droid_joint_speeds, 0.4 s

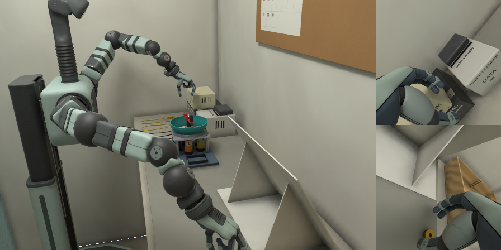R joints 127 72 30 43 41 -21 -75, 454 -721 82, 0 0 -100, 87 -50 0, 46, tips 13 10 104, 20 69 105, 6 68 105, -8 34 55. L joints 147 43 40 107 51 -3 -31, 540 259 197, 1 1 -100, -100 1 -1, 45, tips 12 -10 105, 20 -68 105, 6 -68 105, -9 -34 55. Torso joints 712. Base. Camera 288 -1309 620, 15 93 -35, 98 -18 -5

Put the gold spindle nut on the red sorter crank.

[-0.89, -0.28, 0.02, -0.80, -0.52, -0.56, 0.62, 0.43, 0.000, 0.000, 0.000, 0.000, 0.000, 0.000, 0.000, 0.000, 0.000, 0.000, 0.000, 0.000, 0.01, 0.01, 0.00, 0.01, 0.00, 0.00, 0.00, 0.44, 0.000, 0.000, 0.000, 0.000, 0.000, 0.000, 0.000, 0.000, 0.000, 0.000, 0.000, 0.000, 0.000, 0.000, 0.000, 0.000]
